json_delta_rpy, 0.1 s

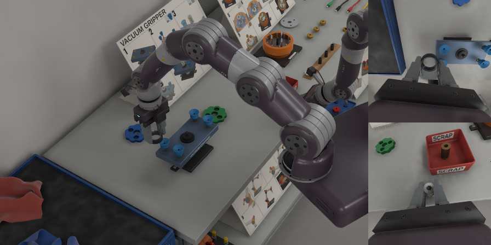R 512 -148 27, 70 32 -64, 41 -91 0, 23. L 500 390 192, 1 0 -100, 23 -97 0, 42. Base. Camera -716 896 1432, 66 -33 -68, -51 -86 -8

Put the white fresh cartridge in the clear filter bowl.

{"right": {"position": {"x": 0.3, "y": -0.5, "z": 7.0}, "grip": 0.00}, "left": {"grip": 0.35}}
